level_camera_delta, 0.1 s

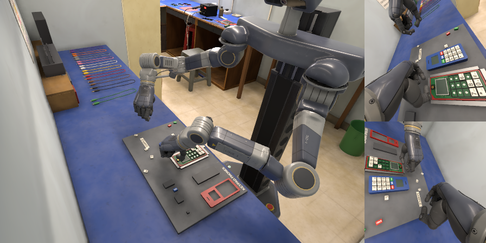R -118 570 752, 0 100 -1, -14 -1 -99, 5, tips 18 33 106, 18 61 108, 6 43 74, -10 40 66, -22 39 60. L -6 635 591, 2 100 2, 81 -1 -58, 8, tips 18 -31 107, 18 -63 108, 7 -44 74, -10 -41 64, -22 -40 58. Base. Camera 673, 3 61 79, 100 -4 0

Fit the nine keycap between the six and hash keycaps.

R500500500500500500499t500500500i500500500m500500500r500500500l500500500 L454501475499478501501t500501501i500501500m500500501r500500501l500500500
